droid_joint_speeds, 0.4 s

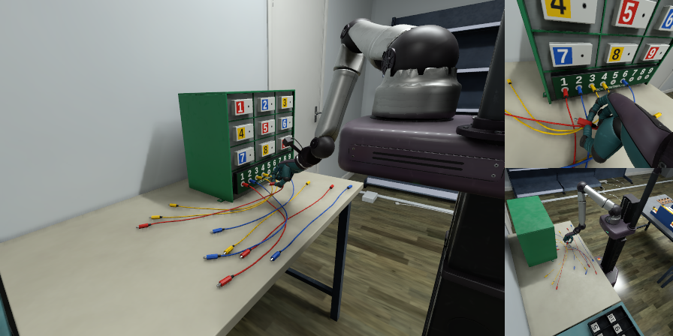R joints 53 73 21 120 -21 -47 12, 466 -115 76, 33 39 -86, 80 -59 4, 1, tips 19 35 106, 20 57 108, 7 45 63, -10 43 56, -22 42 51. Torso joints 867. Base. Camera -9 576 418, 61 -73 -31, -77 -63 -3

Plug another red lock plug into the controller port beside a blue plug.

[-0.07, 0.05, 0.08, -0.15, 1.02, -0.31, 0.13, 1.00, 0.000, 0.000, 0.000, 0.000, 0.000, 0.000, 0.000, 0.000, 0.000, 0.000, 0.000, 0.000, 0.000, 0.000, 0.000, 0.000, 0.000, 0.000, 0.000]
